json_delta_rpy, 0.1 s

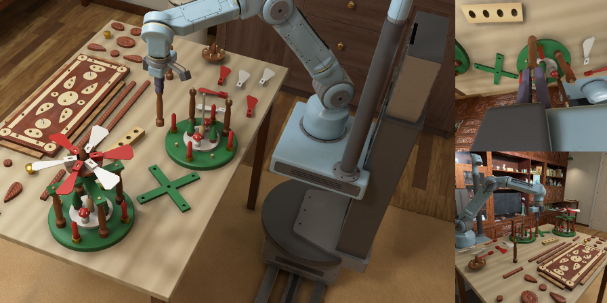R 516 357 193, 0 0 -100, 0 -100 0, 6. Base. Camera -42 1494 1163, 20 -69 -69, -93 -35 8

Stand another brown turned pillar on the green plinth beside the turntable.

{"arm": {"position": {"x": -17.9, "y": 10.3, "z": 0.0}, "grip": 0.00}}
